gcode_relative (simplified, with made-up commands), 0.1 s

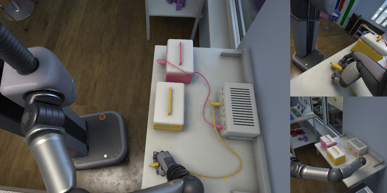R 388 -328 6, -35 -3 -94, -4 100 -2, 1, tips 14 29 89, 15 48 91, 6 37 55, -8 34 50. Base. Camera 368 -396 746, 4 42 -91, 99 -17 -4

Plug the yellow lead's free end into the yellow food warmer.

G91 G1 X-2.5 Y4.8 Z3.6 A-0.8 B-2.2 C6.1 S0.0
M100 (middle) 0.0 0.0 -1.5
M100 (ring) 0.0 0.5 -1.4
